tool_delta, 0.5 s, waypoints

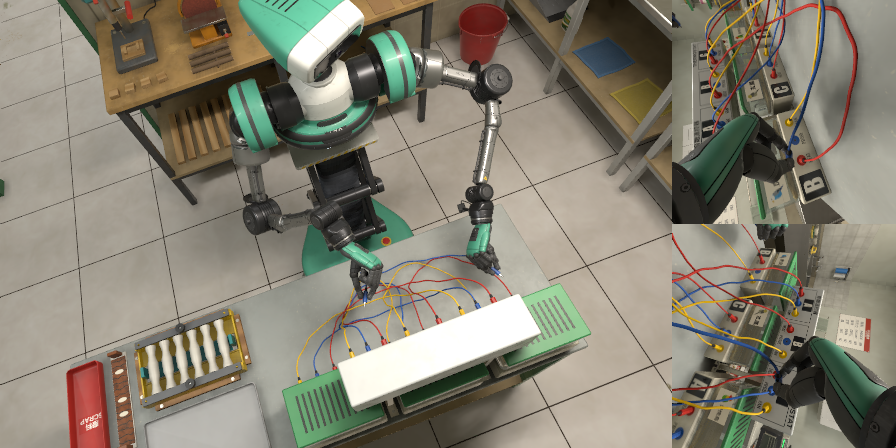R -62 1097 361, -11 57 -82, 99 1 -12, 1, tips 15 35 124, 16 57 126, 7 45 63, -10 43 56, -22 42 50. L 297 1278 481, 58 53 -62, 73 0 69, 0, tips 15 -36 124, 16 -56 126, 6 -45 63, -10 -43 56, -22 -41 51. Base. Camera 1370, -11 88 45, 99 12 0

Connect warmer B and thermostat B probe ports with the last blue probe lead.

R505600503471501481499t501515495i502484494m500500500r500499500l500500500 L500459533531500519501t502482494i503519492m500500500r500500500l501500500 B500500500
